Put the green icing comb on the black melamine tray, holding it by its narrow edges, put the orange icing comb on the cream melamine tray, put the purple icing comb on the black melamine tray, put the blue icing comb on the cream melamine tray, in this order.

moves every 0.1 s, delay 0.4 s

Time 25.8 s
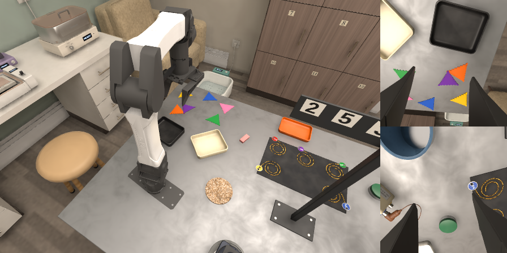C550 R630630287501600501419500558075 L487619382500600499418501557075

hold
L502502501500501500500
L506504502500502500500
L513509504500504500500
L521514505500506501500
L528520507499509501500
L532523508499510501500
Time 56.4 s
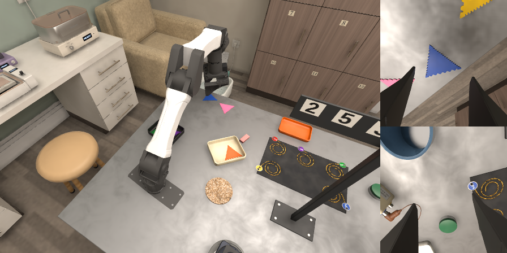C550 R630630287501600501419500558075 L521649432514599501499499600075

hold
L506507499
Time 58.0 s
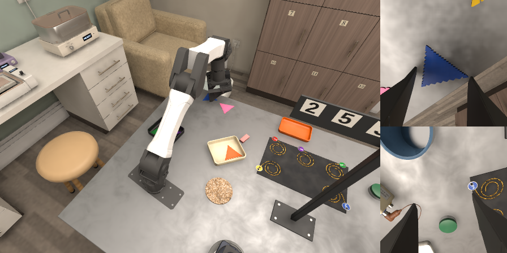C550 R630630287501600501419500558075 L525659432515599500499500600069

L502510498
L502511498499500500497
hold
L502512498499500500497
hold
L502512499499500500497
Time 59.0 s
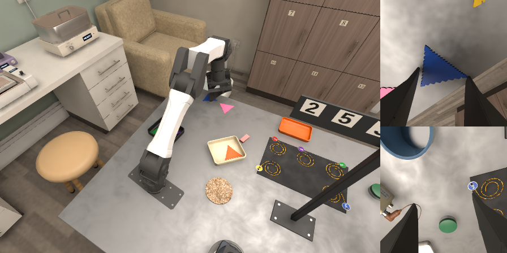C550 R630630287501600501419500558075 L525659431515599500498500600060

hold
L502499499
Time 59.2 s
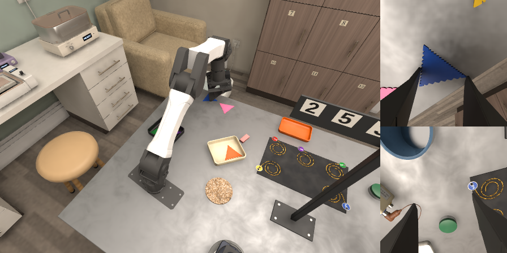C550 R630630287501600501419500558075 L525659431515599500498500600059

L502488498
L502478493499502500500
L504476487500504500500
L505475476500508500500
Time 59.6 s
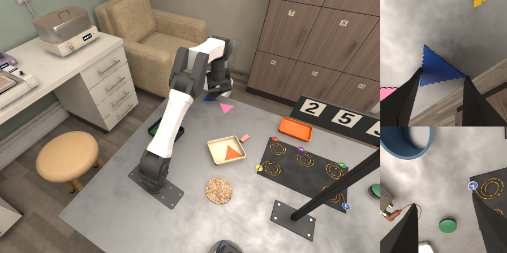C550 R630630287501600501419500558075 L525659431515599500498500600059

L506472465502512499500
L507474455502515498500
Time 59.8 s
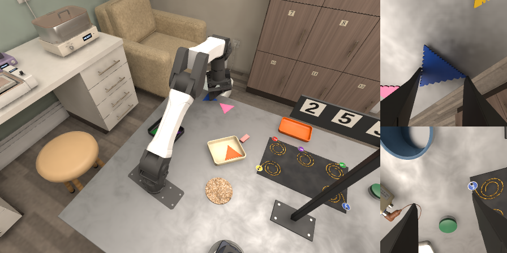C550 R630630287501600501419500558075 L525657431515599500498501600059

L508479447503517498500
L508486442502518499500
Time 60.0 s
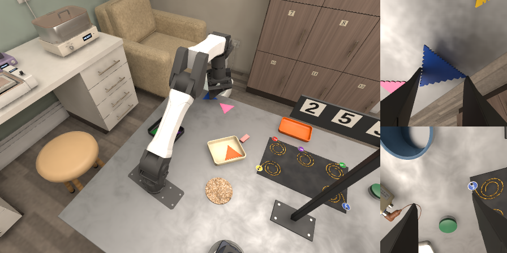C550 R630630287501600501419500558075 L525654429514599498500502600059

L507491439501518500500
L506494440501518500500
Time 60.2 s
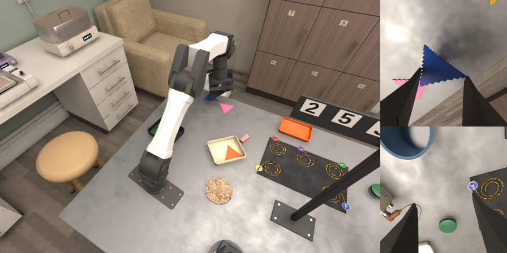C550 R630630287501600501419500558075 L526651423514599496507503600059

L506496441501518500500
L506497441502518500500
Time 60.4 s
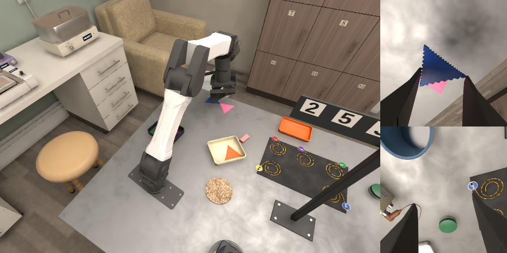C550 R630630287501600501419500558075 L528646411514599496520501598059

L507499440502518500500
L506501441502518500500
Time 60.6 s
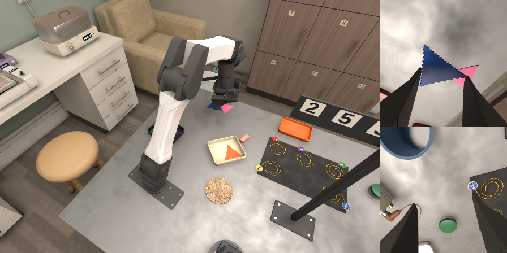C550 R630630287501600501419500558075 L529645399514599495531501595059

L505504442502518499500
L504507450502516500500
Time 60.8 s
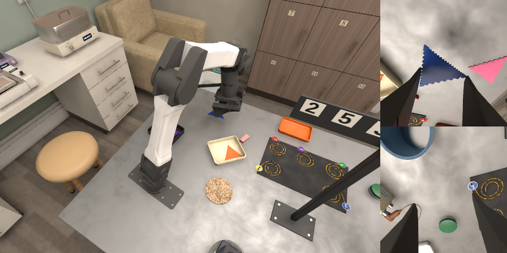C550 R630630287501600501419500558075 L530645391513599493539501592059

L503509459502513500500
L502508470501509500500
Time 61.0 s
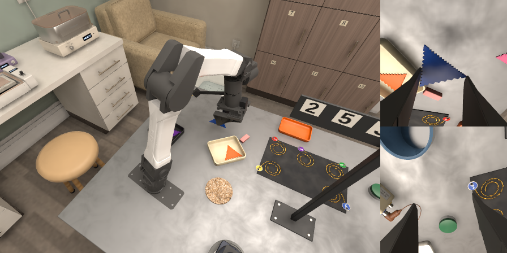C550 R630630287501600501419500558075 L532645380512599492549501587059

L500506480501506499500
L500503490
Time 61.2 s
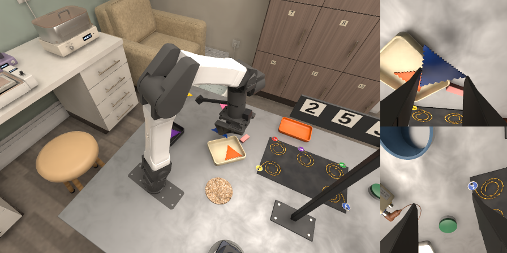C550 R630630287501600501419500558075 L533647366511599491562500579059

L500501496
hold
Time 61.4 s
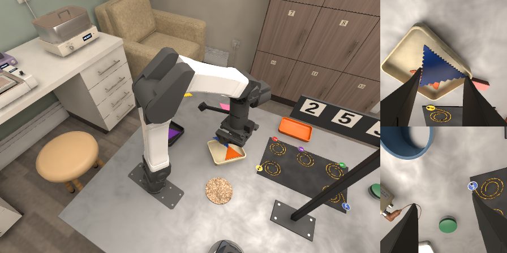C550 R630630287501600501419500558075 L534649359510599491568500573059

hold
L498504502501500500500
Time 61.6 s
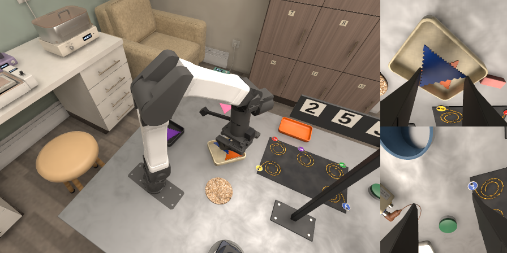C550 R630630287501600501419500558075 L534650356510599490570500571059

L495509504501500501500
L492514505
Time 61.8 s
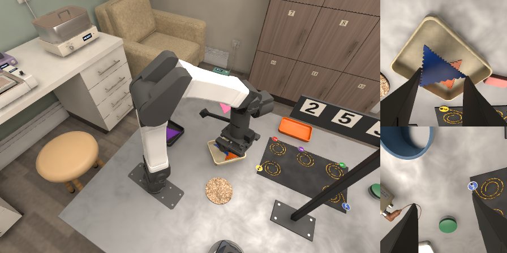C550 R630630287501600501419500558075 L534650355510599490571500571059

L490517507
L491517506
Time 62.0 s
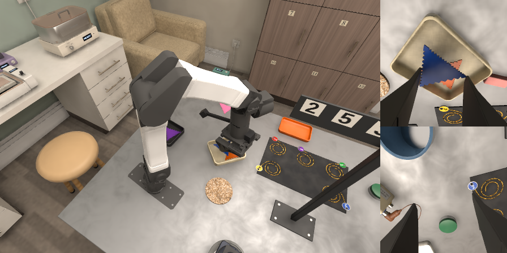C550 R630630287501600501419500558075 L534650355510599490570500571059

L494515504
L496513503
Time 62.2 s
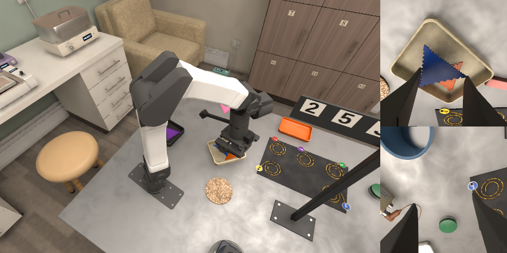C550 R630630287501600501419500558075 L533652356509599491571500571059

L497511503
L497508502
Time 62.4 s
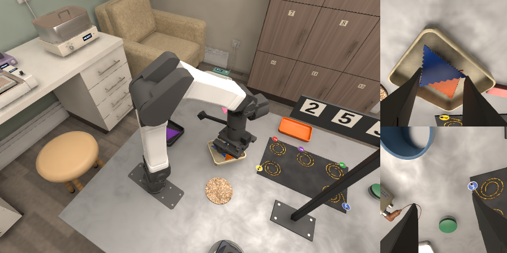C550 R630630287501600501419500558075 L531655357510599491571500571059

hold
hold
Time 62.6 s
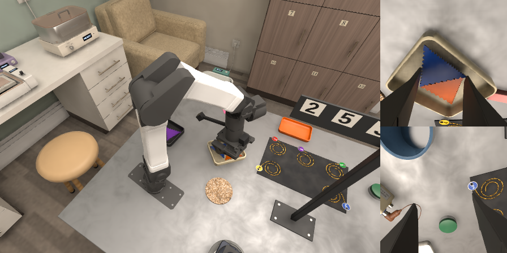C550 R630630287501600501419500558075 L531657357510599491571499571059

L498505501500500501507
hold
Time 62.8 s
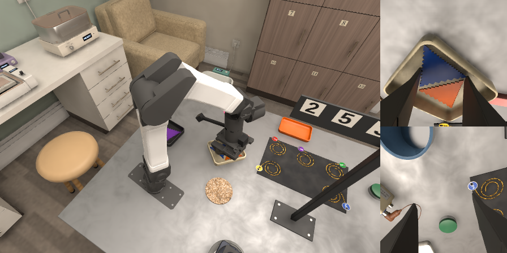C550 R630630287501600501419500558075 L531658357510599491570500571059

hold
hold
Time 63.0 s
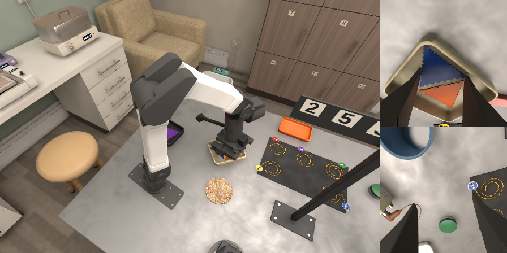C550 R630630287501600501419500558075 L531658357510599491570500571059

L497500501
L497491501
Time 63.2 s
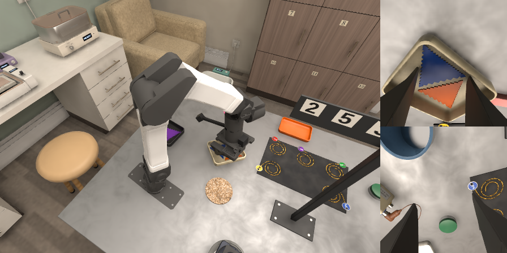C550 R630630287501600501419500558075 L531658357510599491570499571066

L497480501
L500470503
L503462504502500498503
L503457504
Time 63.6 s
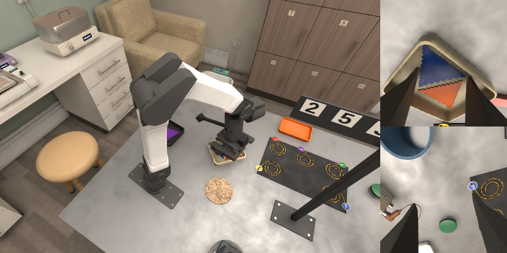C550 R630630287501600501419500558075 L531658357510599491570500571066

L502456503501500499506
L501459502
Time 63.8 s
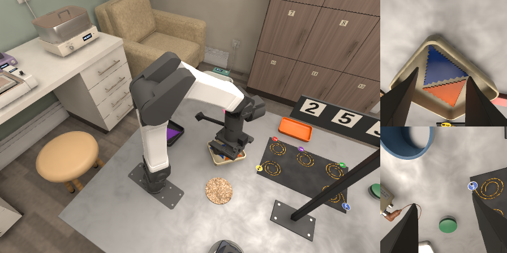C550 R630630287501600501419500558075 L530653357507599489570503571066

L500464501
L499471501
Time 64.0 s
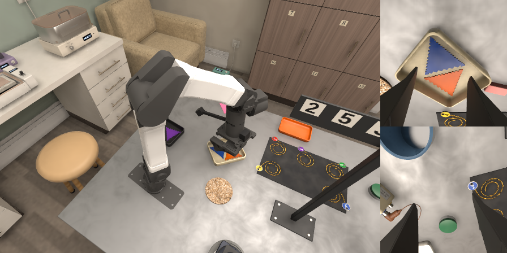C550 R630630287501600501419500558075 L530646357508599490570501571069

L499479502
hold
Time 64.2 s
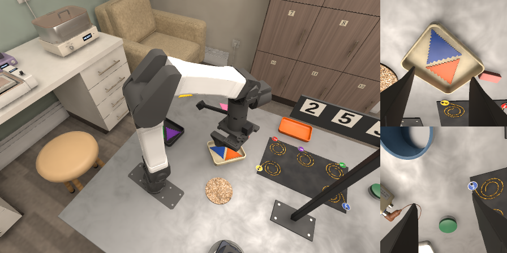C550 R630630287501600501419500558075 L530641358508599490570501571075

hold
hold
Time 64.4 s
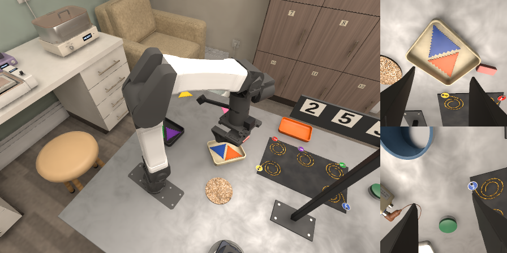C550 R630630287501600501419500558075 L530635357508599490570502571075

hold
hold
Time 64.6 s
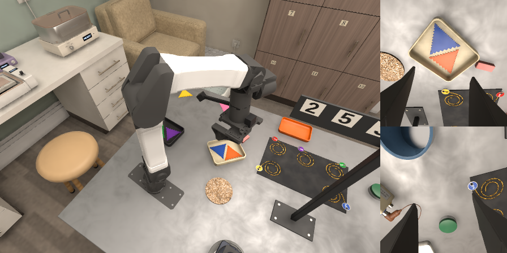C550 R630630287501600501419500558075 L530633358507599490570502571075

hold
hold
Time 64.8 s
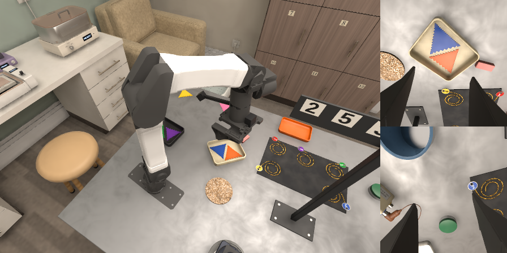C550 R630630287501600501419500558075 L530633358507599490570502571075

hold
hold
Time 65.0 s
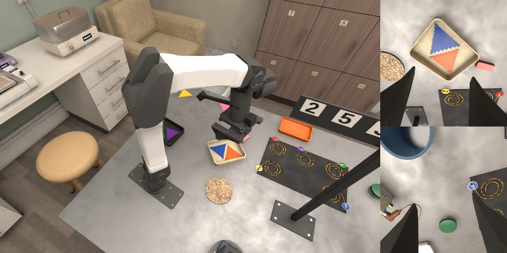C550 R630630287501600501419500558075 L530633358507599490570502571075

hold
hold
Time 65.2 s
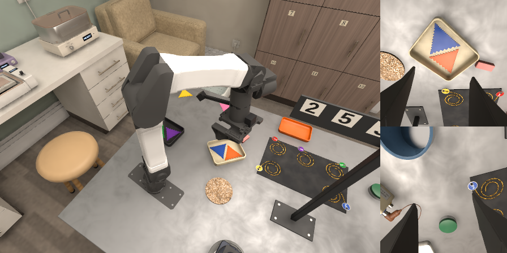C550 R630630287501600501419500558075 L530633358507599490570502571075

hold
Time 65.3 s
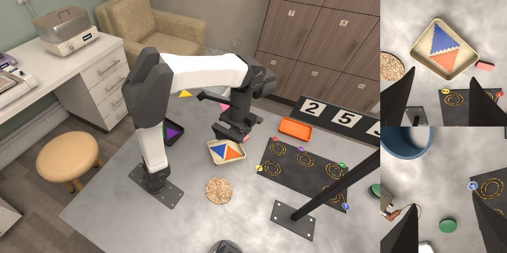C550 R630630287501600501419500558075 L530633358507599490570502571075

hold
hold
hold
hold
hold
hold
hold
hold
hold
hold
hold
hold
hold
L500494501
hold
L500494502
done
